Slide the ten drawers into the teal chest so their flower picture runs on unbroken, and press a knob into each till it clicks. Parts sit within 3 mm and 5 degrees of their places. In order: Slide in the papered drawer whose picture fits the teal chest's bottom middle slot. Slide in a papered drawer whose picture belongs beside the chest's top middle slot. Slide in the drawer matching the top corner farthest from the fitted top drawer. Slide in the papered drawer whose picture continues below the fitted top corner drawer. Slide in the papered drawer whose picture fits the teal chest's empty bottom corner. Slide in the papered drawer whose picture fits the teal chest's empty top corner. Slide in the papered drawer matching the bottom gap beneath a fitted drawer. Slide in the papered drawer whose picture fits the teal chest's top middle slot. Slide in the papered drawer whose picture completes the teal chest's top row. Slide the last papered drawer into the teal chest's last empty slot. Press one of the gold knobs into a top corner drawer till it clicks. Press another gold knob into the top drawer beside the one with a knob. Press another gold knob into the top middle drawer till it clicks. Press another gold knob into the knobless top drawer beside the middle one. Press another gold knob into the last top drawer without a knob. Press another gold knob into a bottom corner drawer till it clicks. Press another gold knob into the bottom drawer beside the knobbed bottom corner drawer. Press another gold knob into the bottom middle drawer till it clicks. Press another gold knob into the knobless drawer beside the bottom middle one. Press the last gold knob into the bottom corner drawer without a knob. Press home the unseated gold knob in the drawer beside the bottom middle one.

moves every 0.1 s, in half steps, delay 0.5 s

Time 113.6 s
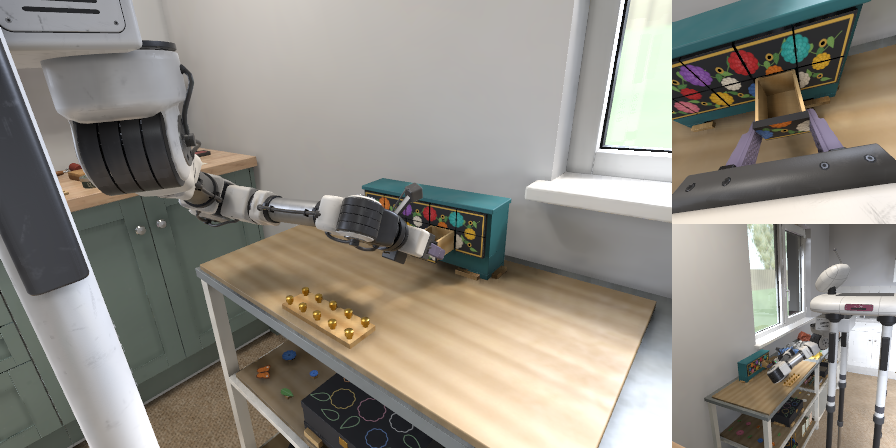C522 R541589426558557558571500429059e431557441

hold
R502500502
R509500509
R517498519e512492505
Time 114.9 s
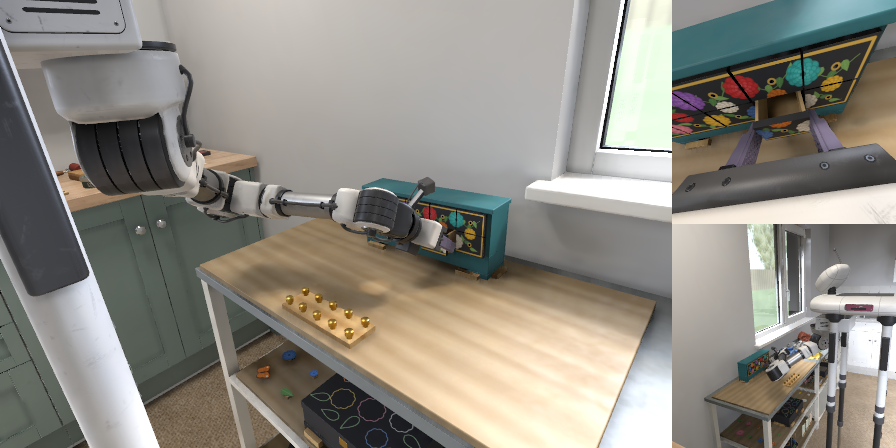C522 R548589434558557558571499429059e435555443

R476500478
R474500480
R479500487
R482500503
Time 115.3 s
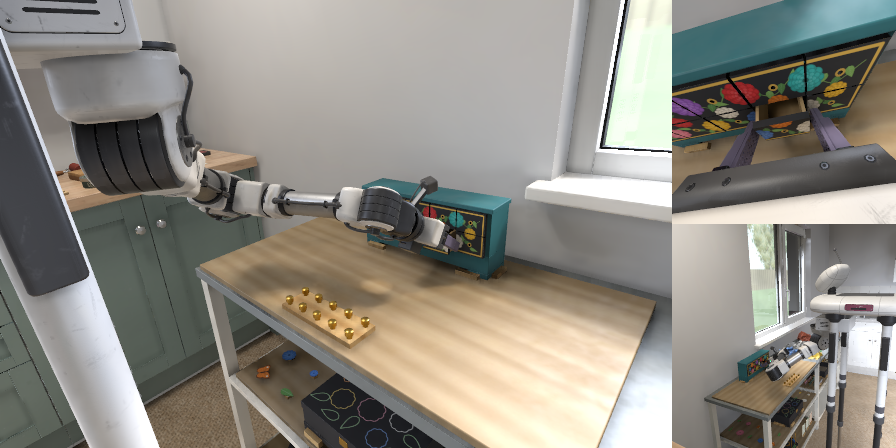C522 R549589435558557558571499430067e435555442

R485500517e478486504
R502502524
R518502527
R522500522
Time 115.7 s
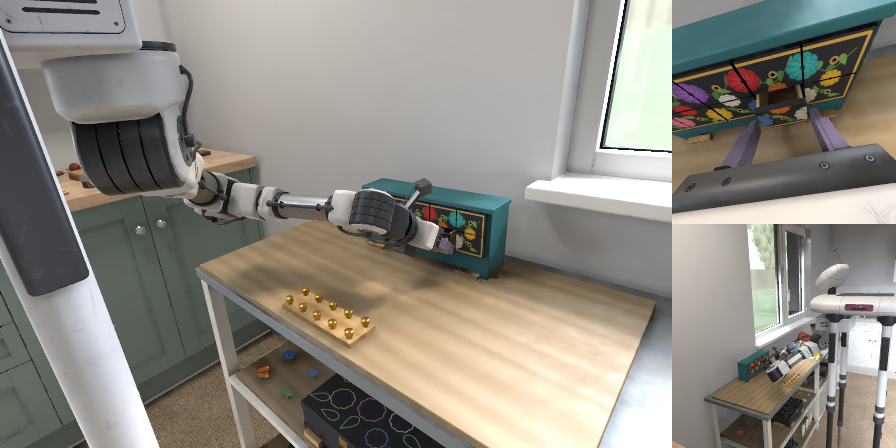C522 R545589431558557558571499430067e433556442

R519498519
R513498511
R506500506
R502500502
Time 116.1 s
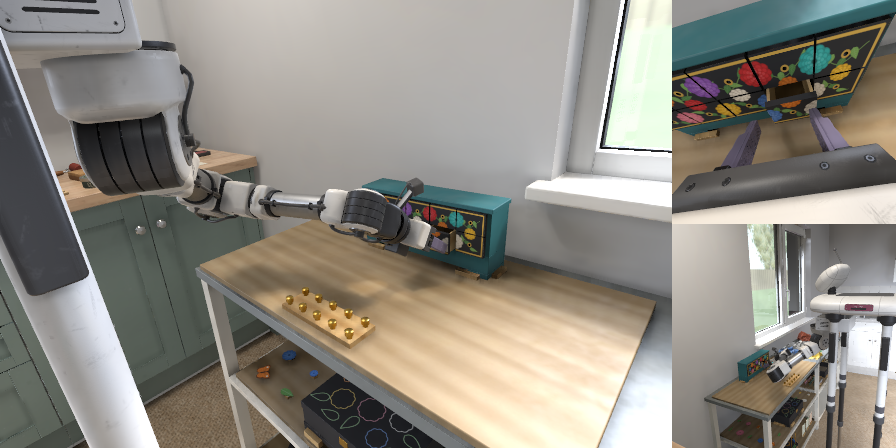C522 R543589434558557558571499430067e430555442

R502500504
hold
R502500502502500500500
hold
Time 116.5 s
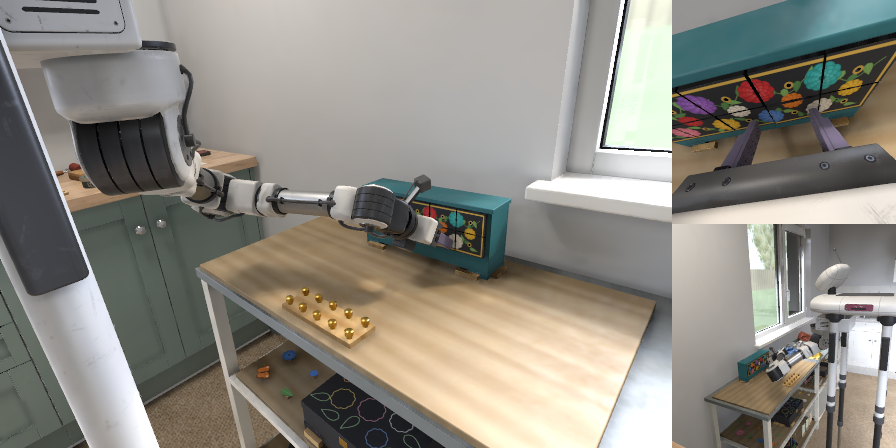C522 R547589438558557558571499430067e432555443

hold
R491506493492500507500
R476512480485500515500e498490504
R454518447470498528500e505486508
R432524415455498543461e514492505
